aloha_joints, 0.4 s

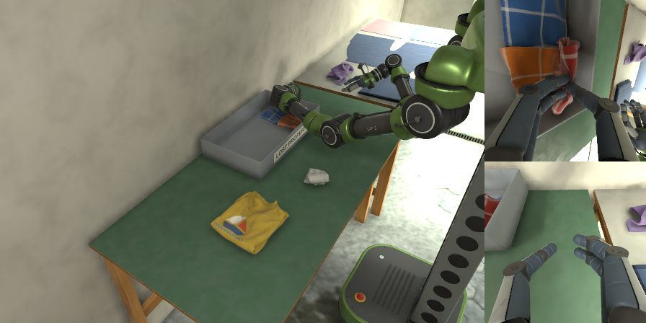R joints 45 12 105 64 -104 45, 575 -461 122, 82 -1 -57, 4 -100 8, 25, tips 0 -21 146, 12 21 146, -12 21 147. L joints -21 48 46 72 -68 90, 709 -199 107, 14 -57 -81, -10 -82 56, 0, tips 0 9 144, 12 -2 146, -12 -3 146. Torso joints 548. Base. Camera -27 1161 1004, 48 -61 -62, -81 -59 -4
[-0.369, 0.832, 0.804, 1.261, -1.195, 1.569, 0.00, 0.000, 0.009, 0.144, 0.012, -0.002, 0.146, -0.012, -0.003, 0.146, 0.779, 0.215, 1.835, 1.120, -1.811, 0.777, 0.20, 0.000, -0.021, 0.146, 0.012, 0.021, 0.146, -0.012, 0.021, 0.147, 0.548, 0.000, 0.000, 0.000]

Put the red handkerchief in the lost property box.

[-0.328, 0.788, 0.829, 1.239, -1.224, 1.549, 0.00, 0.000, 0.000, 0.140, 0.012, 0.006, 0.142, -0.012, 0.005, 0.142, 0.779, 0.215, 1.835, 1.119, -1.811, 0.778, 0.20, 0.000, -0.022, 0.145, 0.012, 0.020, 0.146, -0.012, 0.021, 0.146, 0.548, 0.000, 0.000, 0.000]
